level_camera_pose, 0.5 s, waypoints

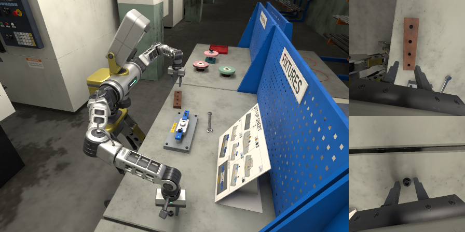R -1 781 432, 1 100 0, -100 1 5, 36. L 24 651 1277, 0 100 0, 97 0 -24, 42. Base. Camera 797, 1 59 81, 100 -2 0
R500695358501600500400501505036 L506663569500600500597500476042 B500500500

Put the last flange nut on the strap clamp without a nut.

R500694359501600500400501503000
